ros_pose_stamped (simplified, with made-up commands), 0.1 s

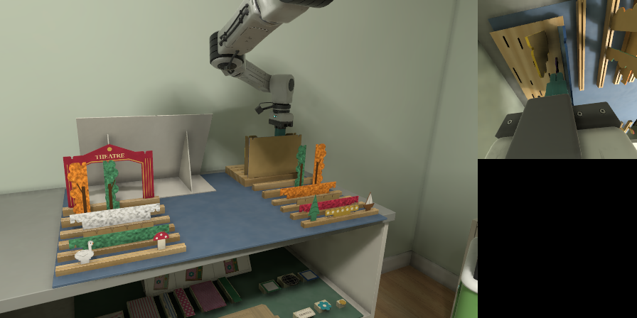R 643 -453 146, -1 1 -100, -89 45 2, 1. Base. Camera -15 637 427, 59 -76 -26, -78 -62 3
pose: {position: {x: 0.6429, y: -0.4527, z: 0.1464}, orientation: {x: 0.526, y: -0.851, z: -0.009, w: 0.002}}
gripper: {position: 0.0010}
base: {forward: 0.0000, left: 0.0000, turn_left: 0.000}

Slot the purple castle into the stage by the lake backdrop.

pose: {position: {x: 0.6426, y: -0.4524, z: 0.1448}, orientation: {x: 0.524, y: -0.852, z: -0.008, w: 0.004}}
gripper: {position: 0.0000}
base: {forward: -0.0001, left: 0.0001, turn_left: 0.000}
